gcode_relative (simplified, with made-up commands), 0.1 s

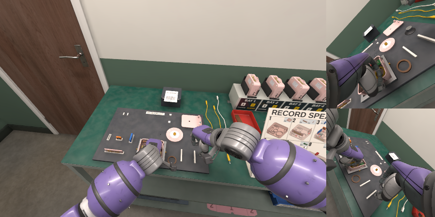R 390 -101 136, 0 0 -100, 90 45 0, 17, tips 15 24 124, 15 70 126, 6 44 74, -10 40 66. L 399 66 22, 1 9 -100, -100 4 -1, 0, tips 18 -37 107, 20 -51 108, 6 -45 62, -11 -43 56. Base. Head 5 45. Camera 102 7 624, 71 6 -70, 8 -100 0

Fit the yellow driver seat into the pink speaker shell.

T1 G91 G1 X7.1 Y-1.7 Z-3.0 A0.0 B0.0 C-1.2 S17.6
T2 M100 (thumb) -0.1 1.5 0.9
T2 M100 (index) -0.3 -1.7 1.0
